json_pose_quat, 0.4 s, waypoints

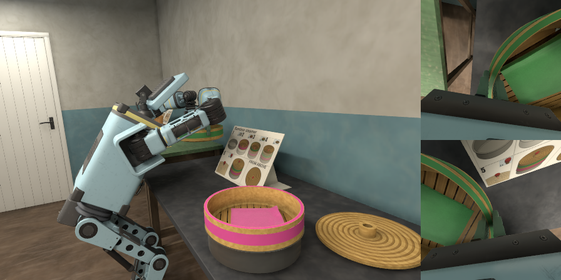R 474 -29 1042, -1 0 -100, -6 -100 0, 10. L 484 251 1044, 0 1 -100, -5 -100 -1, 10. Base. Camera -89 -1318 1267, 40 90 -18, 91 -42 -6
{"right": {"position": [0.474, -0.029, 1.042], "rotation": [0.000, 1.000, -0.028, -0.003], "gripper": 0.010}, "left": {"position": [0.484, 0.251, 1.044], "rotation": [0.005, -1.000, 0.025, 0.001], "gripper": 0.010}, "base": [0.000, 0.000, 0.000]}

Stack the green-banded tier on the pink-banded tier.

{"right": {"position": [0.477, -0.077, 1.055], "rotation": [0.003, 0.996, 0.086, -0.001], "gripper": 0.000}, "left": {"position": [0.425, 0.197, 1.056], "rotation": [0.002, -0.996, -0.085, 0.002], "gripper": 0.000}, "base": [0.000, 0.000, -0.001]}
